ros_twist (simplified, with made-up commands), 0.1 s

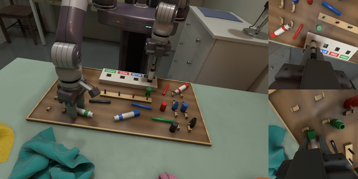R 598 -149 21, 1 0 -100, -99 15 -1, 40. L 369 111 112, 0 0 -100, 16 -99 0, 20. Base. Camera 941 51 465, -75 -1 -66, -12 99 12

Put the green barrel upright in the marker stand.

right_twist: {linear: {x: -0.004, y: -0.004, z: -0.003}, angular: {x: 0.00, y: 0.00, z: 0.00}}
right_gripper: {position: 0.000}
left_twist: {linear: {x: 0.000, y: 0.000, z: 0.000}, angular: {x: 0.00, y: 0.00, z: 0.00}}
left_gripper: {position: 0.000}
cmd_vel: {linear: {x: 0.000, y: 0.000}, angular: {z: 0.00}}
